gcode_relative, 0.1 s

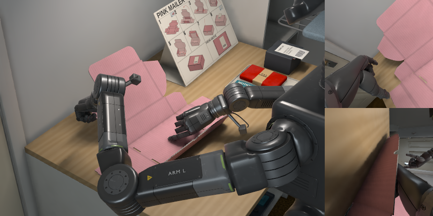R 498 -48 14, 73 1 -68, -1 100 1, 57, tips 14 -2 124, 15 96 125, 6 43 74, -10 40 66, -21 39 59. L 605 215 135, 0 -2 -100, -99 11 0, 65, tips 15 7 124, 15 -102 125, 6 -44 74, -10 -40 67, -21 -39 61. Base. Camera -302 944 1044, 54 -60 -59, -75 -67 0

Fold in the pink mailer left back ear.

T1 G91 G1 X0.8 Y0.4 Z-0.2 A0.0 B3.7 C0.2 S58.5
T1 M100 (thumb) -0.3 0.1 -1.0
T2 G91 G1 X-1.1 Y-1.8 Z-5.5 A-2.3 B0.5 C0.5 S51.9
T2 M100 (thumb) -0.4 -0.9 -0.3
T2 M100 (index) 0.0 1.3 -0.2
